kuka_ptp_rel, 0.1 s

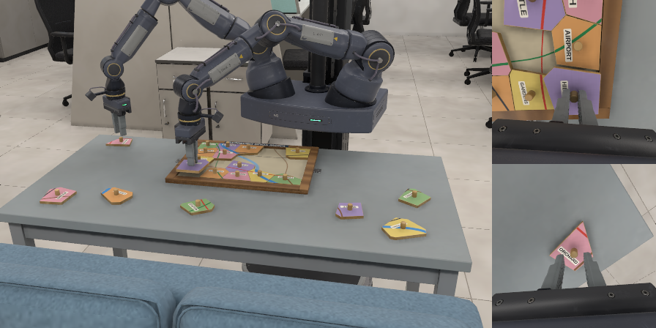R joints 53 40 -1 83 -17 42 -18, 348 -594 828, 0 1 -100, -41 -91 0, 29. L joints -56 91 -37 45 27 64 130, 482 -229 828, 0 0 -100, 100 8 0, 12. Torso joints 548. Base. Camera 1714 516 1450, -83 -38 -41, -41 91 -2

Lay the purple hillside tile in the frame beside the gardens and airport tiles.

R: PTP_REL {A1 0.16, A2 0.67, A3 -0.05, A4 -0.18, A5 -0.03, A6 -0.51, A7 -0.05}
L: PTP_REL {A1 0.23, A2 0.42, A3 0.03, A4 -0.41, A5 0.00, A6 -0.08, A7 0.04}
L: GRIP(9.0)
